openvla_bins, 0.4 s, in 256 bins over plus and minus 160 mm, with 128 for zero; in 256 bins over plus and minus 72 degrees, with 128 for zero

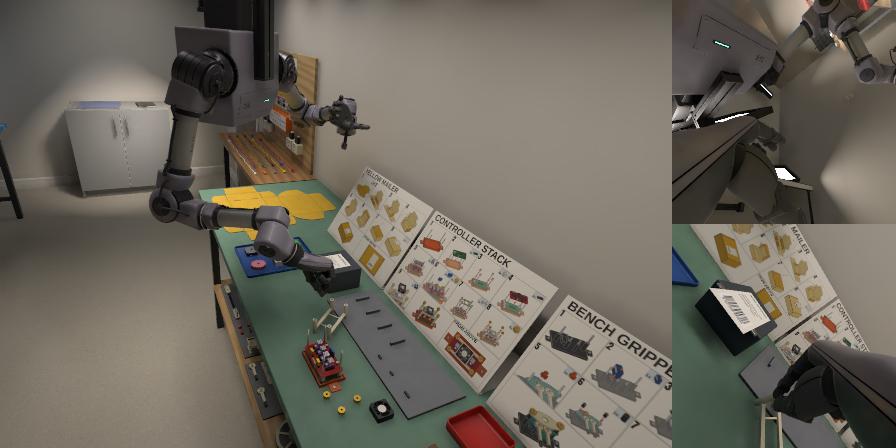R -35 185 1083, 24 93 28, 84 -34 42, 0, tips 14 41 125, 21 52 126, 5 44 74, -11 40 66, -27 38 59. L 51 -328 1239, 51 24 -82, 80 22 56, 96, tips 15 12 123, 26 -105 124, 5 -106 125, -16 -106 122, -40 -102 103. Base. Camera 727, 7 -89 -44

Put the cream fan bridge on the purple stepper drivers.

127 129 125 136 129 139 0 128 129 128 128 128 128 128 128 124 128 128 124 128 128 125 128 128 128 128 128 128 255 128 128 128 128 128 128 128 128 128 128 128 128 128 128 128 128 128 128
